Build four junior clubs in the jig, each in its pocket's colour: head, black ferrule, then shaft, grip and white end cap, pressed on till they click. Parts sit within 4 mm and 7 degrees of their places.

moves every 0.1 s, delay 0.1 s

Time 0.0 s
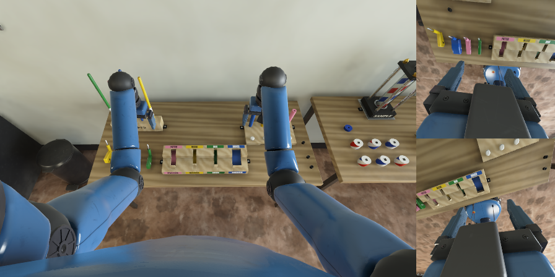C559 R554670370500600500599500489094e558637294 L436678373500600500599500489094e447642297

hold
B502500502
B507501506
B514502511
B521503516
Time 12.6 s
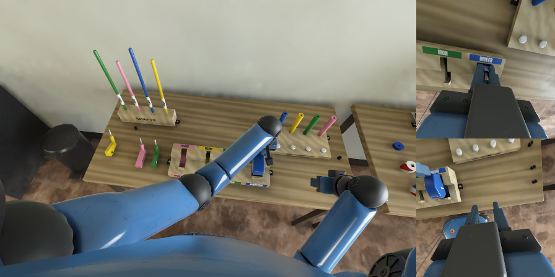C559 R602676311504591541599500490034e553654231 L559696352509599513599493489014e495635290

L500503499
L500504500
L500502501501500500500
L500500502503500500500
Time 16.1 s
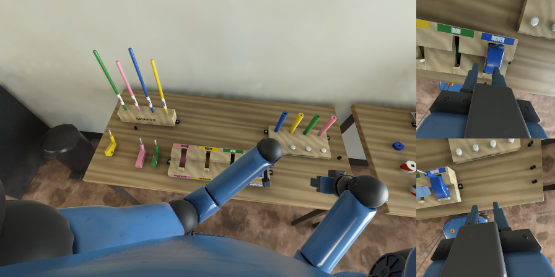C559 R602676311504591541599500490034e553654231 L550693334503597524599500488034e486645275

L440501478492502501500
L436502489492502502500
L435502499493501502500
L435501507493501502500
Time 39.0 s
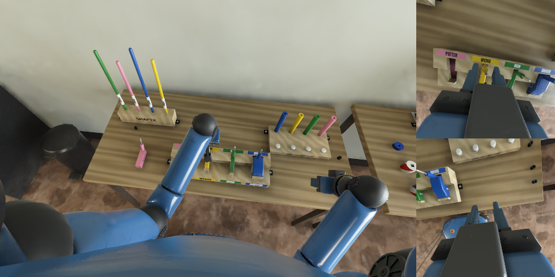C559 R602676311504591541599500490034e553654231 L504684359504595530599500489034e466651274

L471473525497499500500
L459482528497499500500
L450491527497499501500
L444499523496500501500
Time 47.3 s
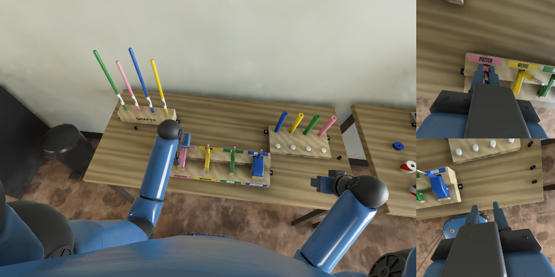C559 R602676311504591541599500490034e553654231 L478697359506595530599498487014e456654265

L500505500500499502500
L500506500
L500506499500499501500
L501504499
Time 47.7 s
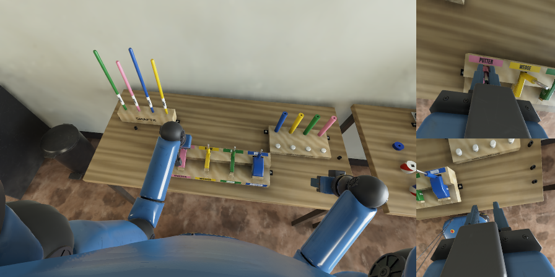C559 R602676311504591541599500490034e553654231 L478699360504595531599500488014e457654264

hold
L500500500
hold
hold
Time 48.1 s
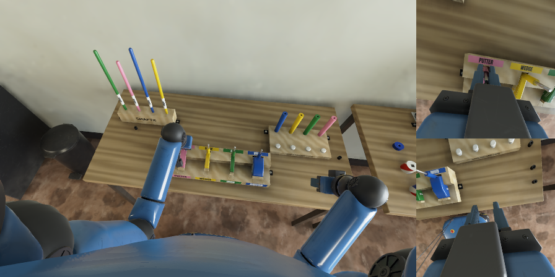C559 R602676311504591541599500490034e553654231 L478700360503595531599500489014e457654264

L500500499500500500518
hold
hold
hold
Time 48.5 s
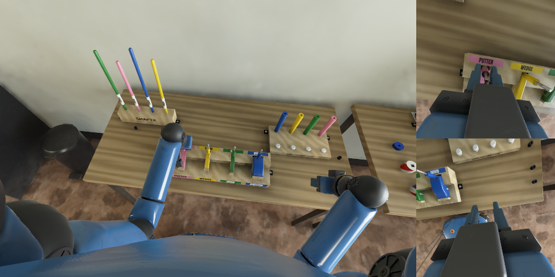C559 R602676311504591541599500490034e553654231 L478700359503595531599500489030e457654264

L500496500
L500482501
L500466504501500500500
L499453510502499500500
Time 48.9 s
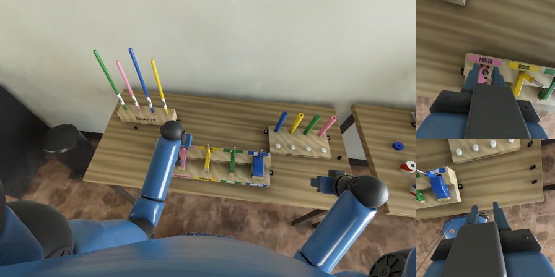C559 R602676311504591541599500490034e553654231 L478695360503595531599500489032e457654265

L497448517502499500500
L492454524503500499500
L485466530503500499500
L476479534502499500500
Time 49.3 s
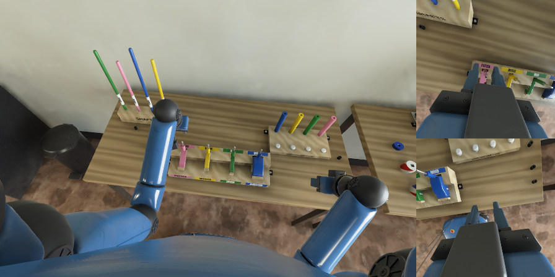C559 R602676311504591541599500490034e553654231 L475675368504594535599500490032e458652274

L467489536502499500500
L456500535503500500500
L449508533503500500500
L446515529503500500500
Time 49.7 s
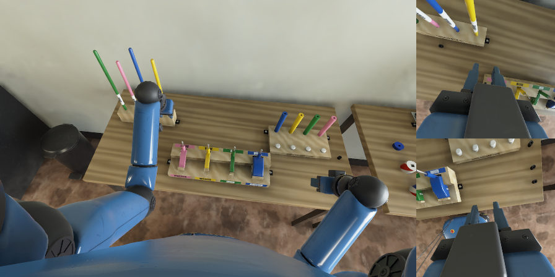C559 R602676311504591541599500490034e553654231 L459672383504592538600500490032e455648286

L445520525503500500500
L445525520502500500500
L445529517502500500500
L447533515
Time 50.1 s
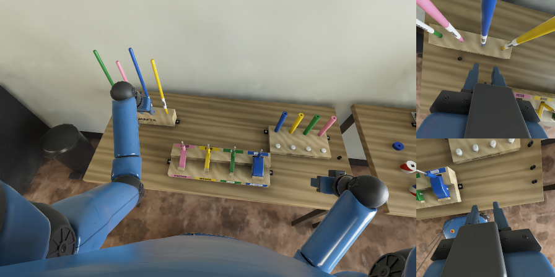C559 R602676311504591541599500490034e553654231 L435681394504591541600500490032e447645292

L450537512
L460541508
L471543505501501500500
L484538502
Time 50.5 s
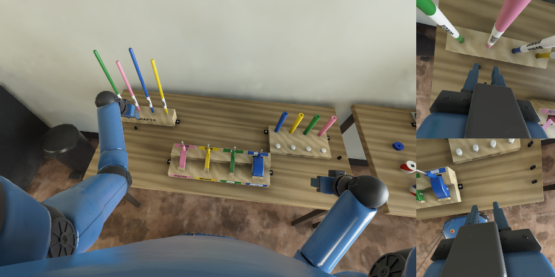C559 R602676311504591541599500490034e554654231 L416698399505591541599499490032e439641298

L495530500
L500517499500500501500
hold
hold
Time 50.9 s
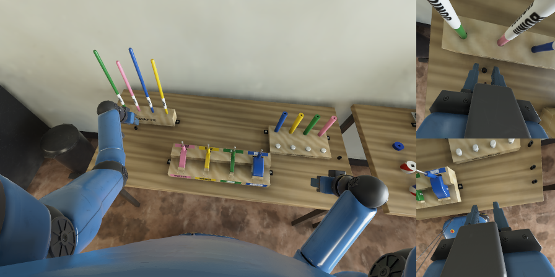C559 R602676311504591541599500490034e553654231 L413708399505591542599500489032e436638301

hold
hold
L500510500
L500520500
L500523500
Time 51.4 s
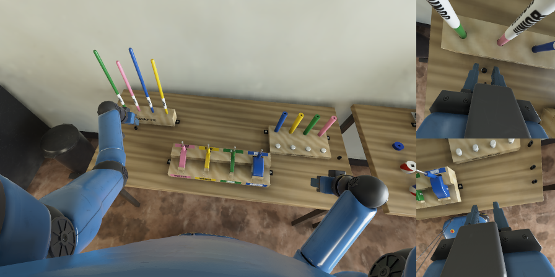C559 R602676311504591541599500490034e553654231 L413710399505591542599500489032e436638301

L500520500
L501512499
hold
hold
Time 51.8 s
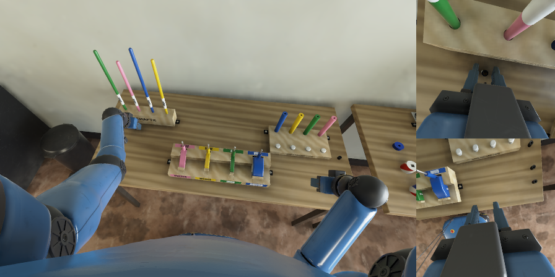C559 R602676311504591541599500490034e553654230 L413718399505591542599500489032e435636304

hold
hold
L500500500500500500468
hold
hold
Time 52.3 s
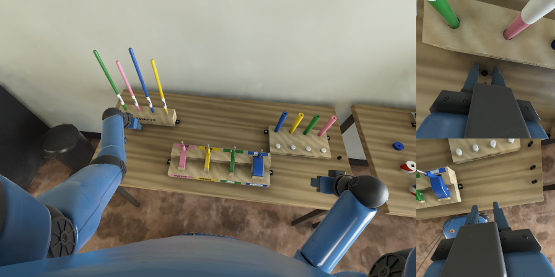C559 R602676311504591541599500490034e553654231 L413718399505591542599500489032e435636304

hold
hold
hold
L500499500
L502494499
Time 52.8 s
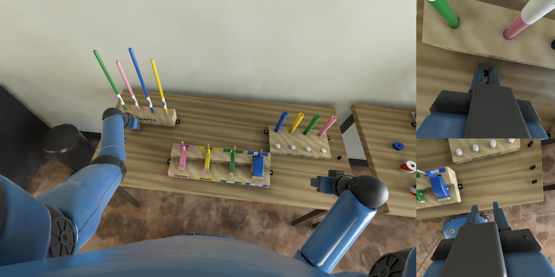C559 R602676311504591541599500490034e553654231 L413718399505591542599500489014e435636304

L507489497
L520483492
L533478486
L541472481
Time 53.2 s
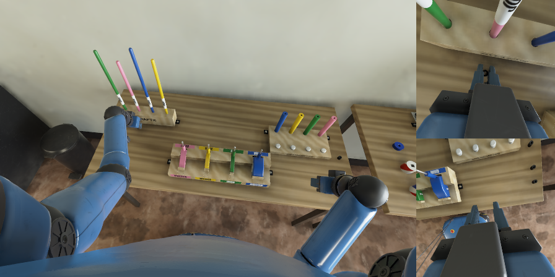C559 R602676311504591540599500490034e554654230 L419713396504591542599500489014e438640299

L545467478
L546464475
L545464473
L544465471
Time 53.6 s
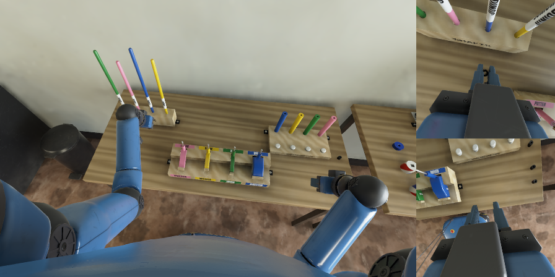C559 R602676311504591541599500490034e553654231 L438698386504591542599501489014e447648285

L545467469
L546471468
L548477467
L550485467
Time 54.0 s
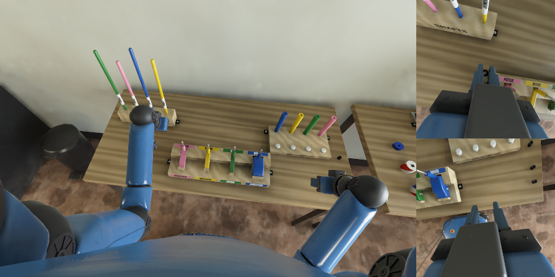C559 R602676311504591541599500490034e553654231 L458684373504591542599501489014e453652273

L548492469
L537500477
L525505485
L513505493
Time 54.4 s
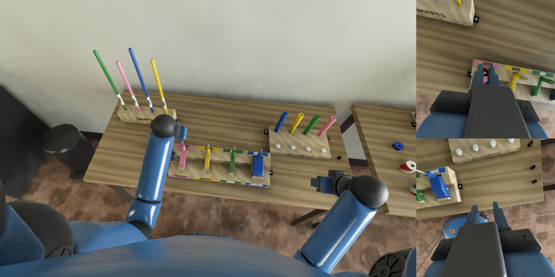C559 R602676311504591541599500490034e553654231 L476682361504591542599501489014e456654264

L504503498
L500502500
hold
hold
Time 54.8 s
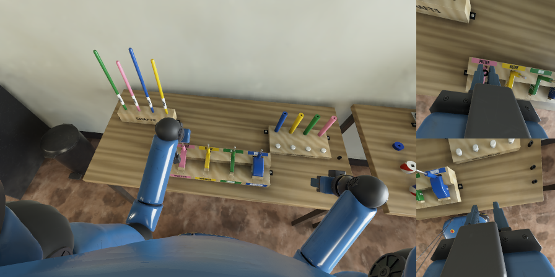C559 R602676311504591541599500490034e553654231 L478683360504591542599500489014e456654262

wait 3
L500501500
L500503500
L500505500
L500506500
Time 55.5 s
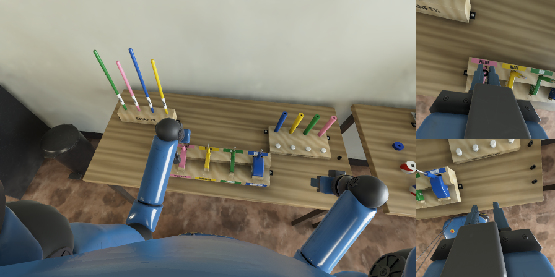C559 R602676311504591541599500490034e553654231 L478684360504591542599500489014e456654262

L500506500
L500505500
L500505500
L500505499
